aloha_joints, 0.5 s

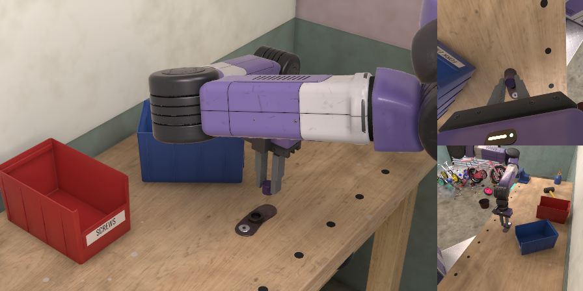R joints 32 81 107 106 104 76 5, 385 -465 71, 1 0 -100, -57 82 0, 25. Torso joints 551. Camera 821 634 920, -24 -81 -54, -96 29 0
[0.552, 1.420, 1.869, 1.849, 1.809, 1.335, 0.085, 0.23, 0.551]

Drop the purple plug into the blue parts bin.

[0.581, 1.539, 1.734, 1.781, 1.642, 1.423, 0.168, 0.18, 0.551]
